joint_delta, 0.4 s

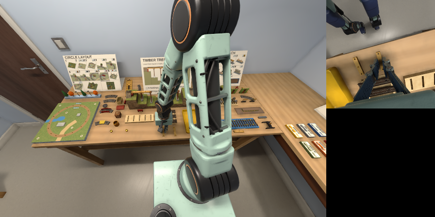R joints -11 31 9 138 -20 12 39, 327 109 22, 0 1 -100, 0 100 1, 13. Torso joints 429. Base. Camera -5 131 698, 61 -4 -79, -6 -100 0

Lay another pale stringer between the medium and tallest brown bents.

R509487510502505512495495 B500500500
